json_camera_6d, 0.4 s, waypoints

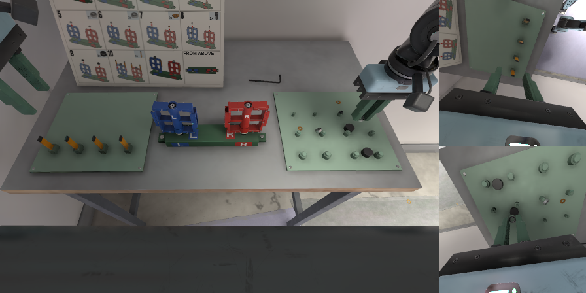R 326 -73 481, 0 50 87, -100 0 0, 15. L -323 -87 364, -1 50 87, 0 87 -50, 45. Base. Head 0 60. Camera 437, 0 -50 -87
{"right": {"position": [0.326, -0.073, 0.481], "rotation": [0.000, 0.869, -0.495, -1.000, 0.001, 0.002], "gripper": 0.015}, "left": {"position": [-0.323, -0.087, 0.364], "rotation": [1.000, 0.005, 0.013, 0.002, 0.866, -0.501], "gripper": 0.045}, "base": [0.000, 0.000, 0.000], "head": [0.001, 1.049]}

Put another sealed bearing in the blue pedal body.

{"right": {"position": [0.177, -0.103, 0.418], "rotation": [-0.325, 0.820, -0.471, -0.946, -0.283, 0.160], "gripper": 0.000}, "left": {"position": [-0.324, -0.087, 0.364], "rotation": [1.000, 0.005, 0.012, 0.002, 0.866, -0.501], "gripper": 0.045}, "base": [0.000, 0.000, 0.000], "head": [0.003, 1.048]}
